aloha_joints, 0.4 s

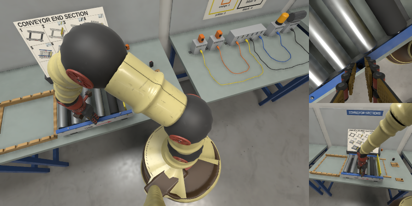R joints -30 10 37 99 0 34 -96, 466 249 111, 0 0 -100, -81 -58 0, 19. Torso joints 284. Base. Camera 26 156 905, 34 -28 -90, -62 -78 0
[-0.520, 0.175, 0.639, 1.730, -0.007, 0.596, -1.668, 0.14, 0.284, 0.000, 0.000, 0.000]

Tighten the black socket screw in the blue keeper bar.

[-0.520, 0.177, 0.639, 1.730, -0.009, 0.592, -2.568, 0.14, 0.284, 0.000, 0.000, 0.000]
